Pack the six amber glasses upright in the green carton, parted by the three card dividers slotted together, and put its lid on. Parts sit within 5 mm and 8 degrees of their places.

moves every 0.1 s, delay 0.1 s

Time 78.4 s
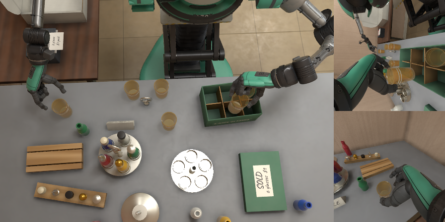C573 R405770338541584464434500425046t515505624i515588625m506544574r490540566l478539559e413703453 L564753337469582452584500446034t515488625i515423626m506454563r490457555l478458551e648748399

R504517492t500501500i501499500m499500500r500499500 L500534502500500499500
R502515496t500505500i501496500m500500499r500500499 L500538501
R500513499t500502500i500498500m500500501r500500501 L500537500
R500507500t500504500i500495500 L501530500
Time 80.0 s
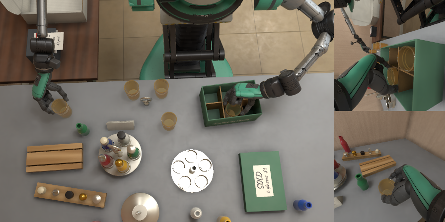C573 R406778335540584464434500425032t515514624i515577625m506544570r490540562l479540556e411704449 L564777337469582452584500446039t515491625i515419626m506454563r490457555l478458551e649753407

Ri501488498m500500497r500500497l500500498
hold
Rm500500497r500501497l500501498
R500498500 L500499500
R501490500500499500500m500500497l500501498e502500505 L500495500t499501500
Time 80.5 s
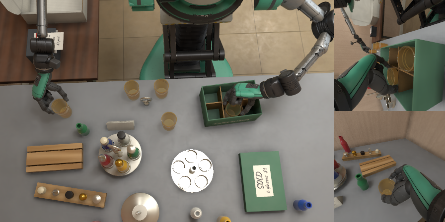C573 R406778335540584464434500425032t515514625i515577625m506544565r490541558l478541553e411704449 L564777337469582452584500446039t515491625i515419626m506454563r490457555l478458551e649753407

R504478501500497500500e504499508 L500490500
R512465501500492500500m500501498r500501499l500501499e506501513 L500483499
R520456502500488500500e506505514 L499480494t499504500i500494500m500501502r500501501l500501501
R530453501500484500500 L493481479500502500500t500507500i500492500m500502506r500501502
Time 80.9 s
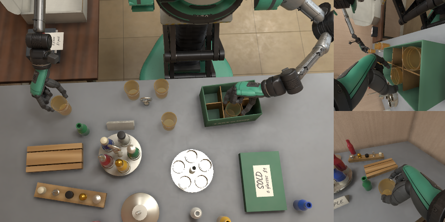C573 R411765336544584468441500419032t515514625i515577625m506545563r490542557l478542551e413704453 L564772337469582452584500446041t515492625i515418626m506455563r490457556l478458551e649753405

R536455502500483500500r499501499 L487483462500504501500t500503500m500502507r500502506l501502505
R542460502500482500500 L482483452500504501500m500501507r500501504l501501503
R546464502500482499500 L481482450500504500500m500500506r500502507l501501506
R550469503500482499500 L480481450500504500500r500501505
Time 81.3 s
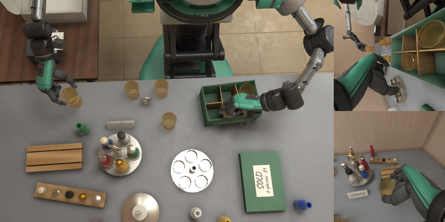C573 R427749337550584479462500407032t515514625i515577625m506545563r490542556l478542551e414707455 L558765319466582454581501442046t515495625i515411626m506457572r490459561l478460555e637755386

R553474504500483499500 L480480451500504500500r500501505l500501504
R555479504500483499500 L479479452499504500500m500500501r500500502
R556482504500483499500 L478478452499504500500
R557486504500482500500 L477477453499504500500
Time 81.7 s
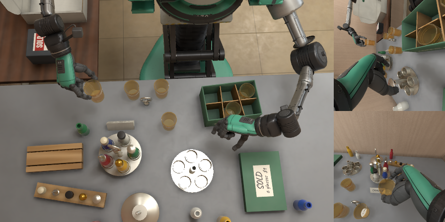C573 R449739340553584492485500401032t515513625i515577625m506545563r490542556l478542551e411708451 L550756299463582456577501437046t515495625i515411626m506457574r490460566l478461559e620747368

R557489504500483500500e489506474 L477474455499504500500
R558492504500483499500e488508468 L476469463
R559494504500483499500 L477465474499501500500
R559496504500483499500 L487467501
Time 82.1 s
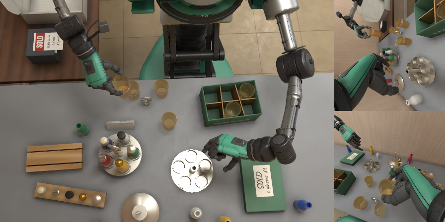C573 R473736342554584505510500400032t515514625i515577625m506545563r490542556l478542551e407711439 L541744283461582458575501433046t515495625i515411626m506457574r490460566l478461559e602731357

R559498505500483499500 L498474525
R560499505500483500500 L506485532
R560500505500483500500 L506492525e521510507
R559503504500483499500 L504498513
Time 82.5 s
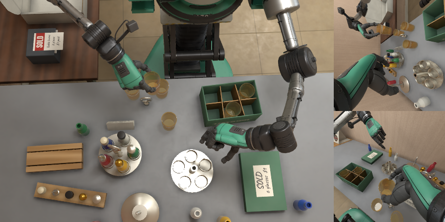C573 R497736345551584518533500406032t515514625i515577625m506545563r490542556l478542551e404715417 L541737293462582457575500434046t515495625i515411626m506457574r490460566l478461559e609734359

R558505503500483499500
R559506503500483499500
R559506504500484500500e525515433
R559508505500484500500
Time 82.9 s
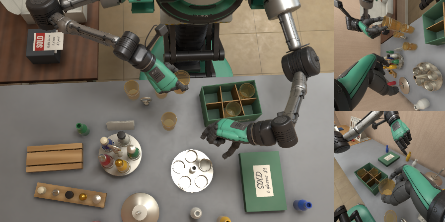C573 R521738347545584530555501416032t515514625i515577625m506545563r490542556l478542551e411722389 L541737294462582457575500434046t515495625i515411626m506457574r490460566l478461559e610734359

R559509505499483499500
R559511505499483499500
R558512504499484499500e546511452
R555514504499484500500e547509459
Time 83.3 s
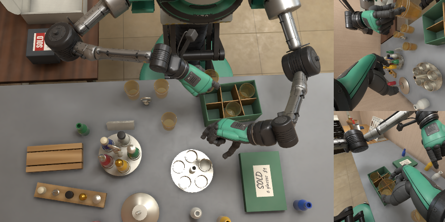C573 R545743350537584540573500432032t515514625i515577625m506545563r490542556l478542551e429728367 L541737294462582457575500434046t515495625i515411626m506457574r490460566l478461559e610734360

R550514504500485500500e545509467
R539512503500489499500e536508478
R526509502500493499500
R512504501499496499500
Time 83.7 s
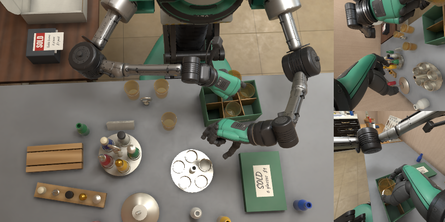C573 R561748352530584546584500445032t515514625i515577625m506545563r490542556l478542551e445731357 L541737294462582457575500434046t515495625i515411626m506457574r490460566l478461559e610734359

hold
hold
hold
R499508496500501500500
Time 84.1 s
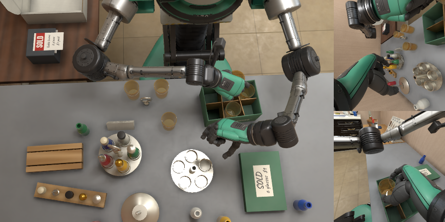C573 R562748352529584546585499447032t515513625i515577625m506545563r490542556l478542551e446731356 L541737294462582457575500434046t515495625i515411626m506457574r490460566l478461559e610734359

R499517492
R499528492
R499534495
R500538499
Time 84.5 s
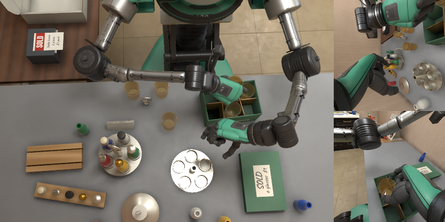C573 R562759349530584546584500446032t515514625i515577625m506545563r490542556l478542551e445736358 L541737294462582457575500434046t515495625i515411626m506457574r490460566l478461559e610734359

R500538500
R500531500e498511504
R499523500e498506503
R499515500
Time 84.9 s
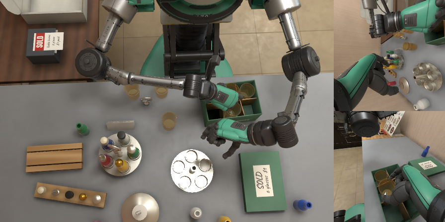C573 R562772349530584546584500446032t515513625i515577625m506545563r490542556l478542551e444741359 L541737294462582457575500434046t515495625i515411626m506457574r490460566l478461559e610734359

R500511501
R500508501
R501507501t501510499i501491499
R500504500t500503500i500497500
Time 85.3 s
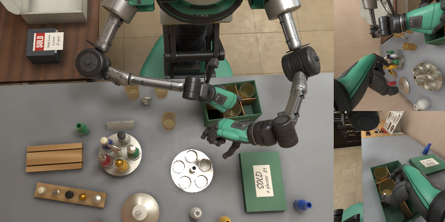C573 R562776349530584546584500446032t515513625i515577625m506545563r490542556l478542551e444743360 L541737294462582457575500434046t515495625i515411626m506457574r490460566l478461559e610734359

Rt500499500i500501500
Rt500499500i500501500
Rt500498500i500502500
hold
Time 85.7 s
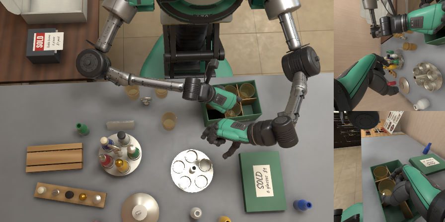C573 R562776349530584545584500446035t515512625i515579625m506545563r490542556l478542551e444743360 L541737294462582457575500434046t515495625i515411626m506457574r490460566l478461559e610734359

hold
hold
L497491504497500500500
L494481509493500501500
